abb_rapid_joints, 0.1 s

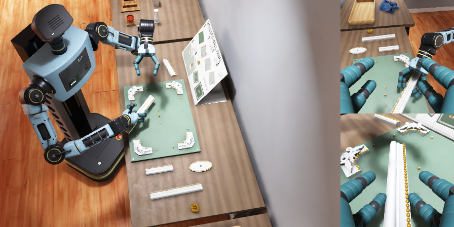R joints 39 31 -60 106 82 -51 50, 412 78 95, 0 84 -55, 100 0 0, 58, tips 19 -37 131, 19 37 131, -19 24 132, -19 -23 132. L joints 31 35 7 133 -95 97 -97, 426 156 348, 43 -73 -53, -86 -50 0, 63, tips 19 40 131, 19 -39 131, -19 -39 131, -19 39 131. Torso joints 684. Base. Camera 982 -601 1486, -26 46 -85, 87 50 1
T_ROB_R: MoveAbsJ [39.1,31.4,-59.7,105.7,82.4,-50.8,49.5], vmax, fine, tool0;
T_ROB_R: g_MoveTo 58.4;
T_ROB_R: Set_thumb [18.6,-37.1,131.1];
T_ROB_R: Set_index [18.6,37.5,131.0];
T_ROB_R: Set_middle [-18.6,23.7,132.1];
T_ROB_R: Set_ring [-18.6,-23.1,132.4];
T_ROB_L: MoveAbsJ [31.1,34.8,7.3,132.6,-94.5,96.6,-96.6], vmax, fine, tool0;
T_ROB_L: g_MoveTo 63.0;
T_ROB_L: Set_thumb [18.6,39.7,130.9];
T_ROB_L: Set_index [18.6,-39.5,131.0];
T_ROB_L: Set_middle [-18.6,-39.5,130.8];
T_ROB_L: Set_ring [-18.6,39.3,131.3];
Set_torso [684.1];
Set_base [0.0,0.0,0.0];

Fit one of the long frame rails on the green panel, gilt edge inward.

T_ROB_R: MoveAbsJ [38.9,31.9,-59.5,105.9,82.8,-50.8,49.2], vmax, fine, tool0;
T_ROB_R: g_MoveTo 58.7;
T_ROB_R: Set_thumb [18.6,-37.3,131.1];
T_ROB_R: Set_index [18.6,37.8,131.0];
T_ROB_R: Set_middle [-18.6,5.5,126.6];
T_ROB_R: Set_ring [-18.6,-4.2,126.4];
T_ROB_L: MoveAbsJ [31.6,34.7,6.6,132.7,-94.9,96.5,-96.1], vmax, fine, tool0;
T_ROB_L: g_MoveTo 62.5;
T_ROB_L: Set_thumb [18.6,39.5,130.9];
T_ROB_L: Set_index [18.6,-39.2,131.0];
T_ROB_L: Set_middle [-18.6,-39.6,130.8];
T_ROB_L: Set_ring [-18.6,40.1,130.9];
Set_base [1.9,-18.0,2.4];
